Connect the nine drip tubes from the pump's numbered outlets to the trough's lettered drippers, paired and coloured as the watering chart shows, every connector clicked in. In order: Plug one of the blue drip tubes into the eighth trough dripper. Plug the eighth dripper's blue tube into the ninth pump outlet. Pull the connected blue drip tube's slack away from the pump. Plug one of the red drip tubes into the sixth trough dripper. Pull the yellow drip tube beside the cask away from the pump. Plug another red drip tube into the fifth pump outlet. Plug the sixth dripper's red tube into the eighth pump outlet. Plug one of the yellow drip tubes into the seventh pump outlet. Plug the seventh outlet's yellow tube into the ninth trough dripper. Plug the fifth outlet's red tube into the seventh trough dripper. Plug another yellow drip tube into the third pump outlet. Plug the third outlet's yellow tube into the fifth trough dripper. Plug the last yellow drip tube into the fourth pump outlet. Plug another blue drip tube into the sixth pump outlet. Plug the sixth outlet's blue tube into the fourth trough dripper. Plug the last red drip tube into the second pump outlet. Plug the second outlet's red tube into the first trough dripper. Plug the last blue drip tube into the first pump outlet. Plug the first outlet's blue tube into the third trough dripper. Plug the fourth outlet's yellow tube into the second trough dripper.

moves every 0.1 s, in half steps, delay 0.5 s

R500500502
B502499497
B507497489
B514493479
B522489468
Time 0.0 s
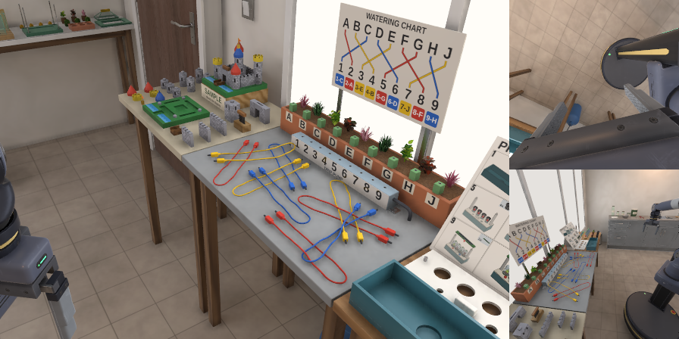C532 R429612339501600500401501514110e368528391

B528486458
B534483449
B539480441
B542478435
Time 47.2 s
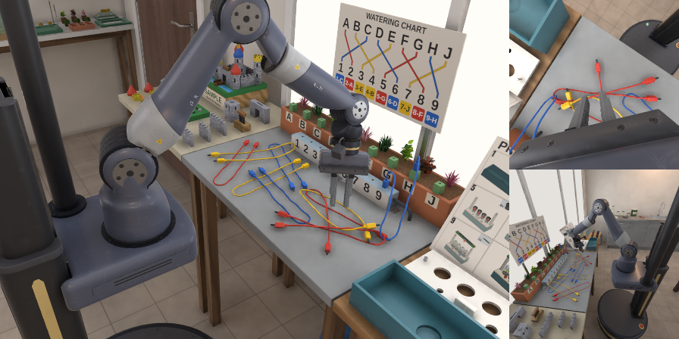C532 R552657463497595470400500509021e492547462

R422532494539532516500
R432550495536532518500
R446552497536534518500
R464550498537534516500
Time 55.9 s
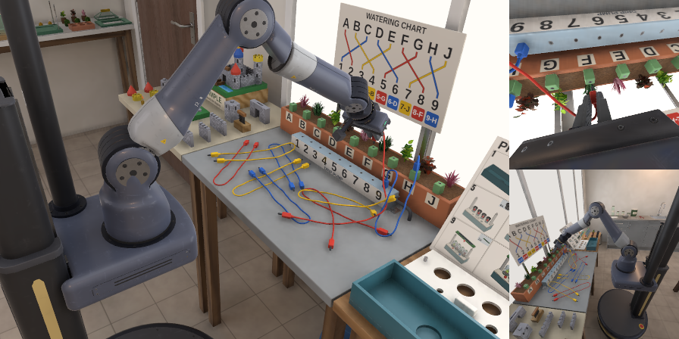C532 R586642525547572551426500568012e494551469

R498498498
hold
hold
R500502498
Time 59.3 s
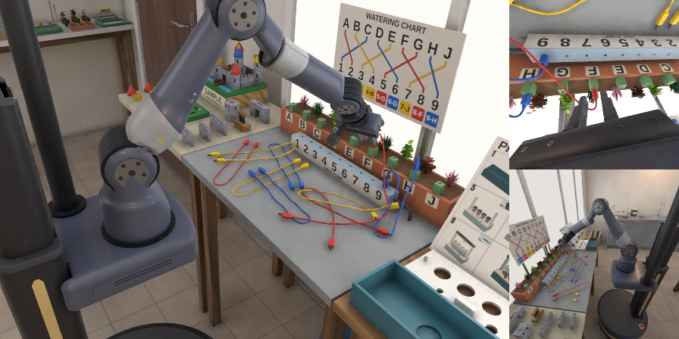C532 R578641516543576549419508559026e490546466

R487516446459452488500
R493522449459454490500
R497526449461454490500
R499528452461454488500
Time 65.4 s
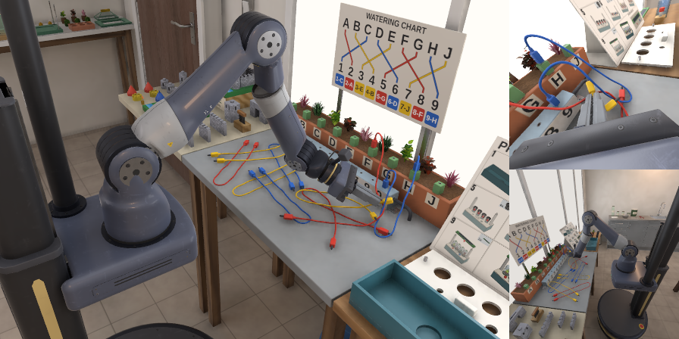C532 R579666480586543472469500405002e501563480

R461516444511544515500
R474524439511544513500
R486532442509542511500
R493534451507536509500
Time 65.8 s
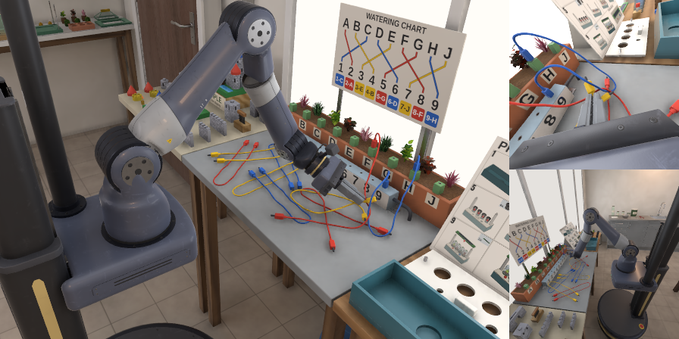C532 R570665479579550463457501410002e495559483

R497532466508524505500
R500524478504516502500
R499518488502508502524
hold
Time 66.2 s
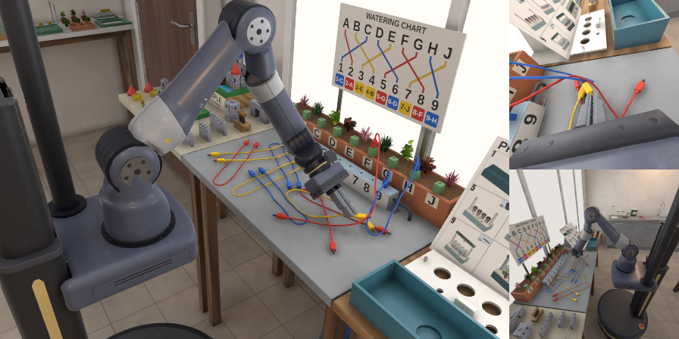C532 R562669468557562446431501428002e495557481

R498502498
R500500498
hold
hold
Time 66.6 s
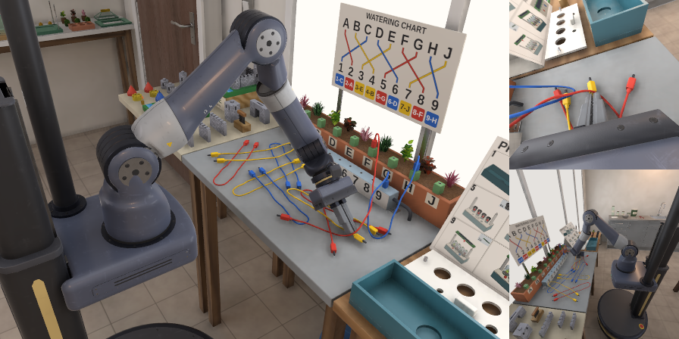C532 R561676460542567438417500444002e501562478

hold
hold
hold
hold
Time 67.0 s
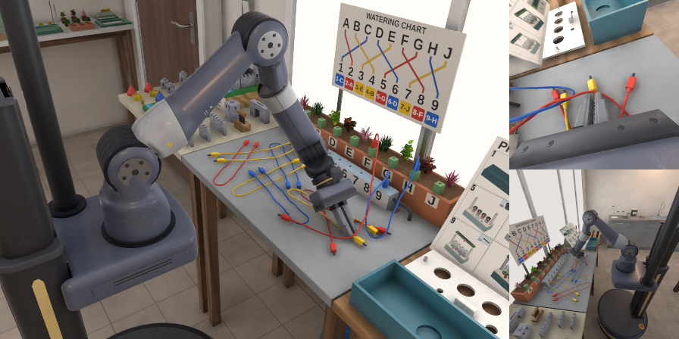C532 R561677460541567439417500444007e502563478

R501496490511502507500
R506496482521502514500
R510500477525500515500
R510504477523500514500
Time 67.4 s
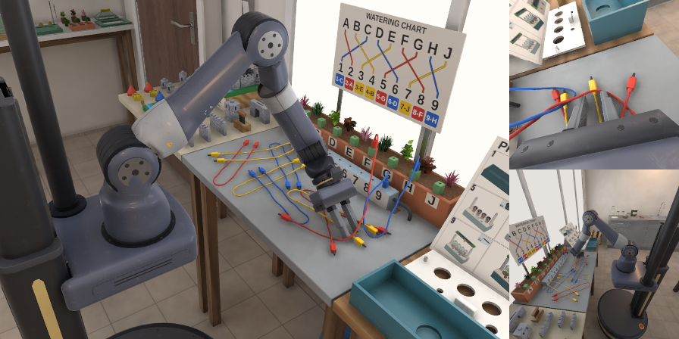C532 R561677460541567439417500444026e502563478

R508506483515500510500
R505506492
R500504496
hold
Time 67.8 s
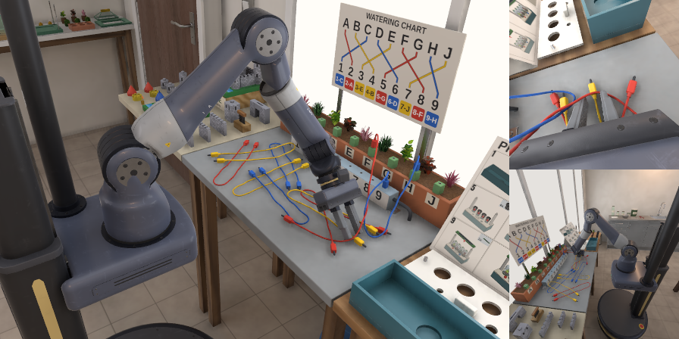C532 R562677458536575445417500445026e501560474

R498500498500500500490
R498500498500500500490
R498500498500500500490
R498500498500502500492
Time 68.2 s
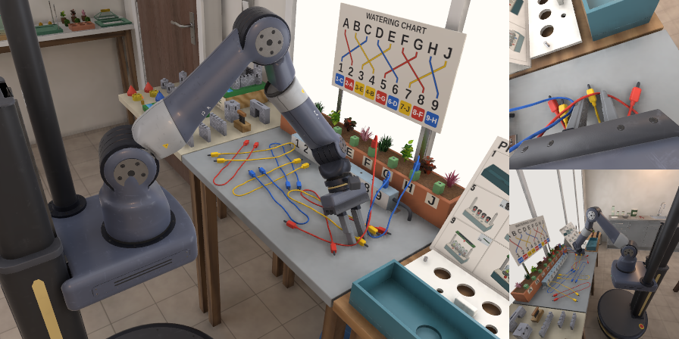C532 R564678455532582452417500445026e502559468

R498500498500502500492
R498500498500500500492
R498504498500500500493
R497510494
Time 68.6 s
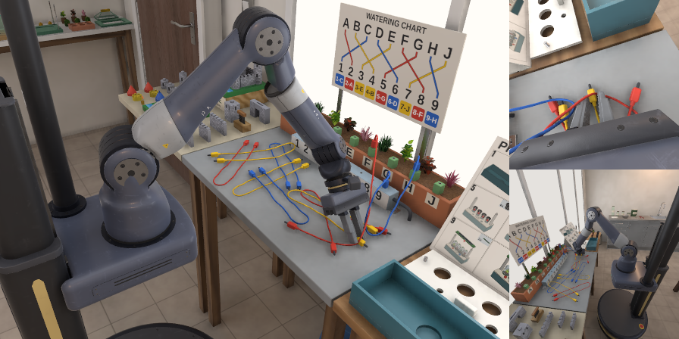C532 R564678455532582452417500444017e502559468

hold
hold
hold
hold
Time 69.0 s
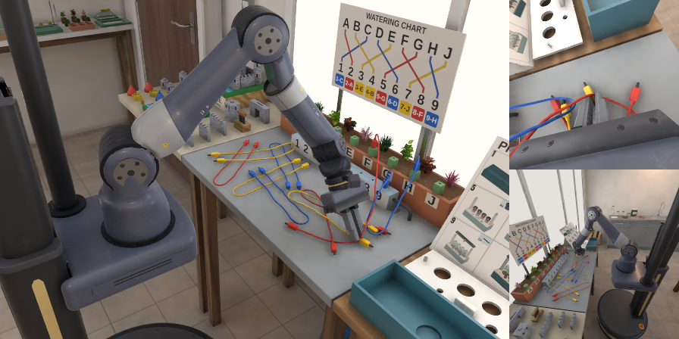C532 R565676456533581452417501445005e502558468

hold
hold
hold
hold
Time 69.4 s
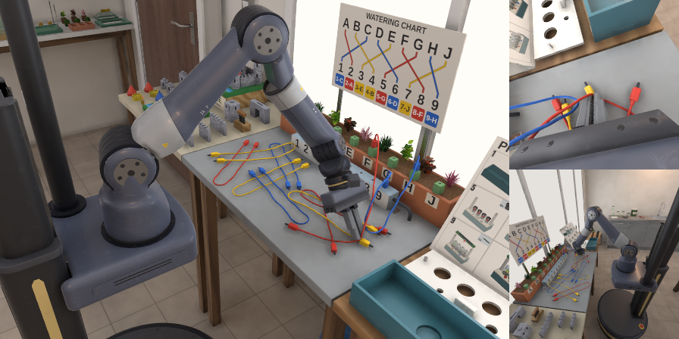C532 R565676456534581452417502444004e501558468

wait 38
R496506496
R496500498502502504522
R498498498
R498498498500500502500
hold
R498500500
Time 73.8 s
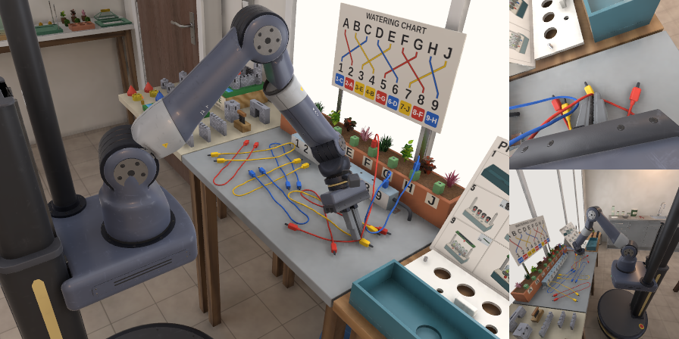C532 R565676456534581452417502444004e501558468

hold
R498498500
R495488506
R489476513498502498500
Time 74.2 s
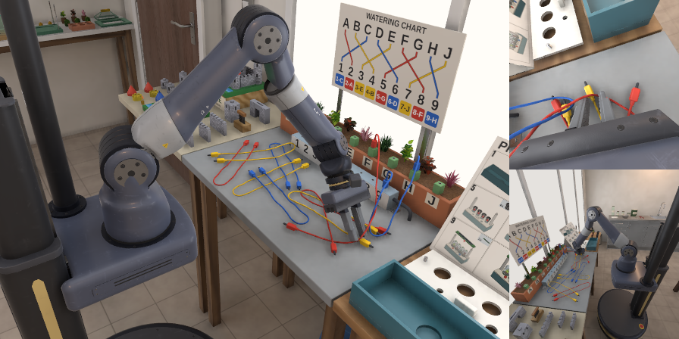C532 R564676455532582452417500445024e501558468

R480458522494516497500
R469444527490534497500
R457442524486548497500
R448448517482554494500
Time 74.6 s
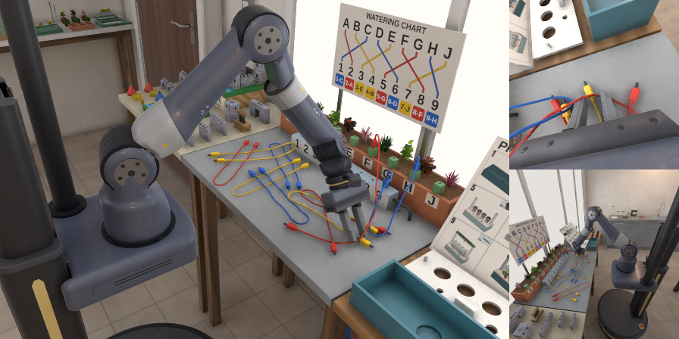C532 R564676455532582452417500445026e501558468

R449460509482552494500
R458476502486546497500
R472490499490534499500
R484498498492522499500
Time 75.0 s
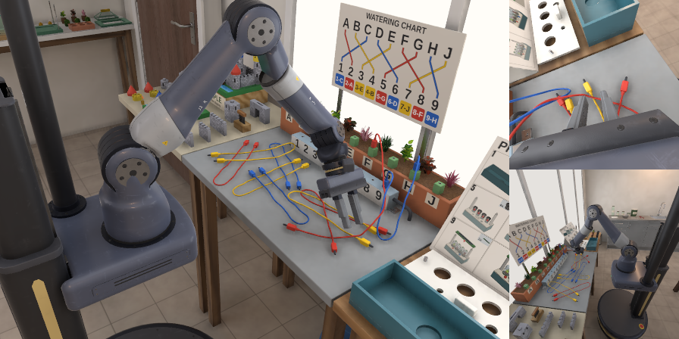C532 R561669459529580448412500452026e497554472

R492502497496510500500
R498500498
hold
hold
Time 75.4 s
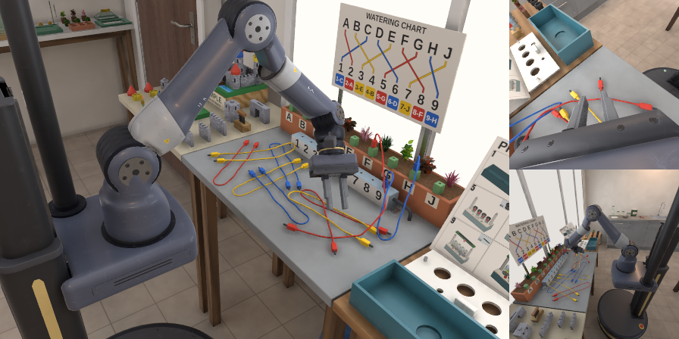C532 R550659462506572431400500492026e495555477

R499508488
R500516476500502500500
R500528462500504500500
R499542450
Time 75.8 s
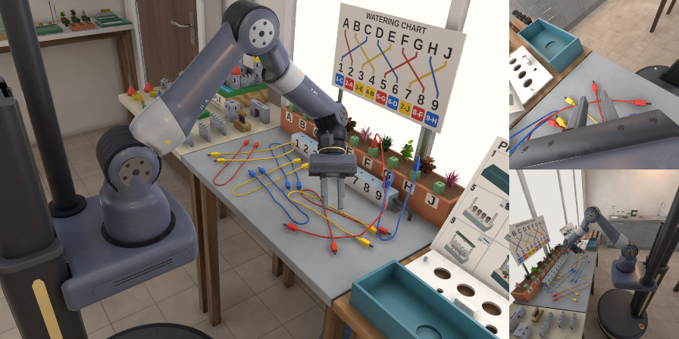C532 R548659462499570428400500502026e497557478

R499550452500502500500
R500552460500502500500
R501548474500502498500
R499538488
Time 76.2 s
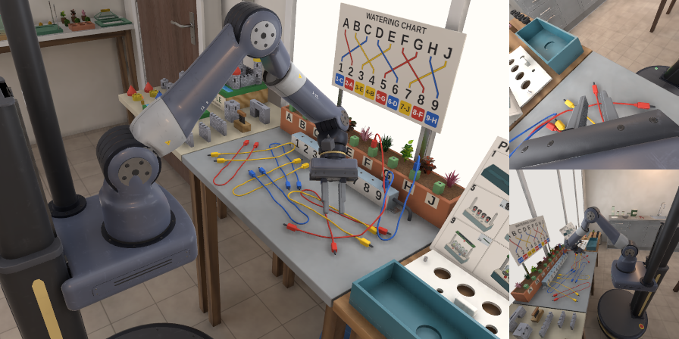C532 R548662459498569428400500503026e498558477

R498524496
R498512498
hold
R498502500
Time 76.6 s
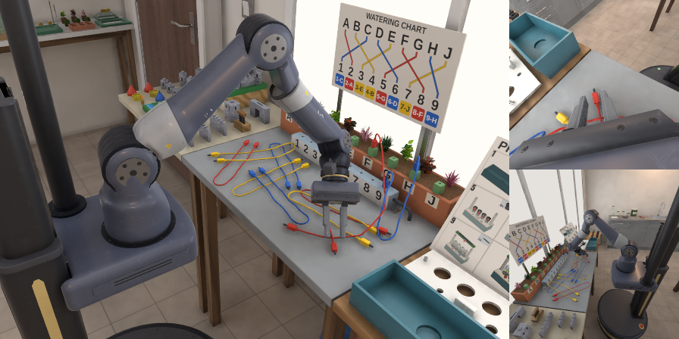C532 R549673450497569428400500505026e504563473

R498502500502500500474
hold
hold
R502502498500500500500
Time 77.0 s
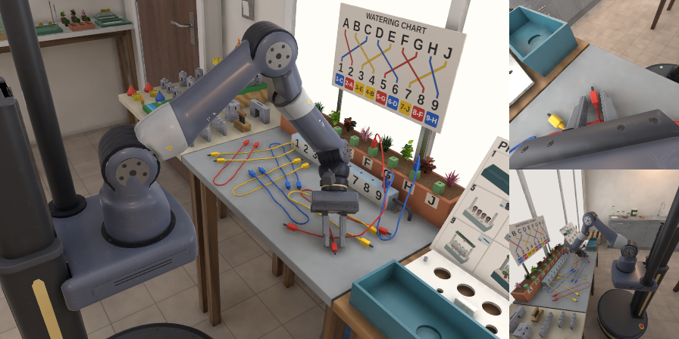C532 R549677449497569428400501505026e506567474

hold
hold
hold
hold
R500490500504502496500
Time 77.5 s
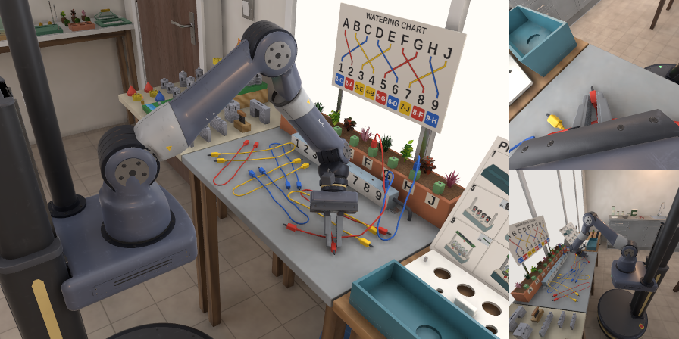C532 R548677449497570428400500505013e506567474

R502476502509506493500
R501454508518514486500
R500440520526520479500
R504438543528522477500
R506444563530524477500
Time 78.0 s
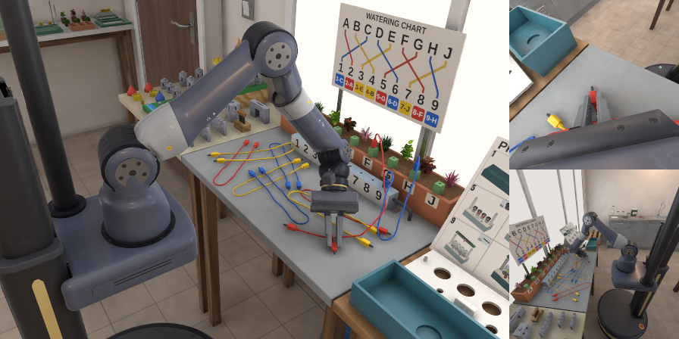C532 R548677449496569428400500505012e507567474

R508456577531524475500
R510468583531524475500
R510478585531524475500
R509482589531524475500
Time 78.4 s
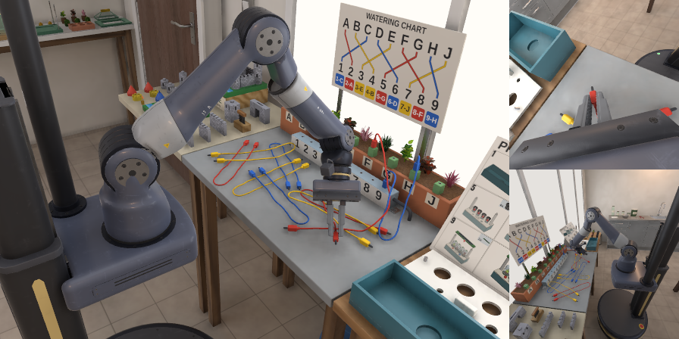C532 R549670450497576435401508513012e500557470

R509486589531524475500
R511490590533524475500
R511492588531522475500
R511494588531522475500
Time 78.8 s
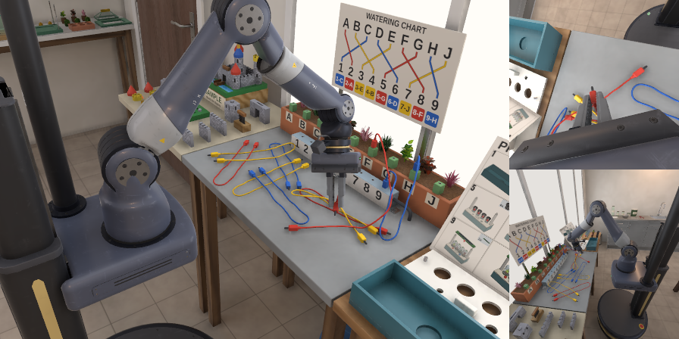C532 R550659465503589454408520533012e491548469

R511494590531524473500
R513496590531524473500
R515498588531522475500
R518500584531522475500
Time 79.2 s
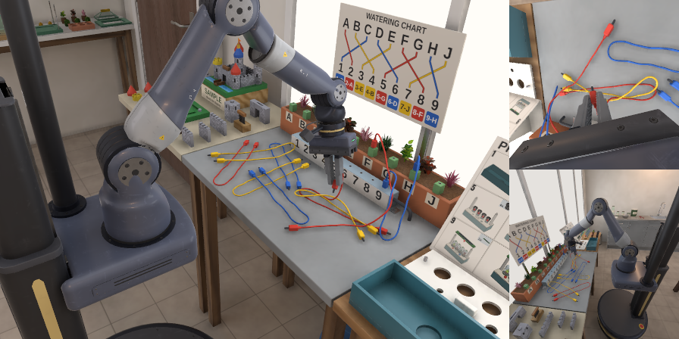C532 R553656487516596477423527558012e486545472

R518502578531522475500
R519504572531524473500
R518506556531524473500
R518508542531522475500
